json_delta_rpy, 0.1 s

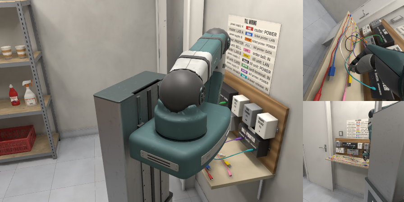R 1 419 945, 23 27 -94, -47 87 13, 0, tips 15 41 125, 17 52 126, 6 44 65. Base. Camera 341 -522 1664, -53 74 -41, 82 57 -3

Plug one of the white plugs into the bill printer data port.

{"arm": {"position": {"x": 1.2, "y": -1.2, "z": -0.3}, "rotation": {"roll": -0.4, "pitch": 2.5, "yaw": -2.7}}}
